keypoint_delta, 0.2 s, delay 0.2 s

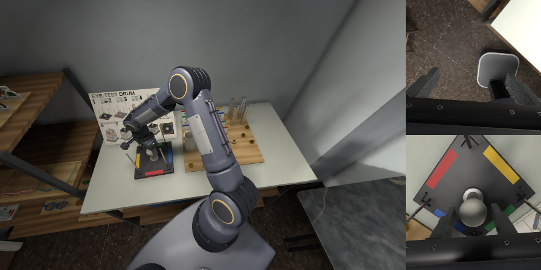R -267 667 417, 0 100 0, -84 0 54, 57. L -547 428 36, 0 100 0, 74 0 67, 110. Base. Head -42 52. Camera 1601, 0 79 62, 100 0 0

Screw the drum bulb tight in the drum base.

R500500500491500560507500441 L500500500500500500500500500 B500500500
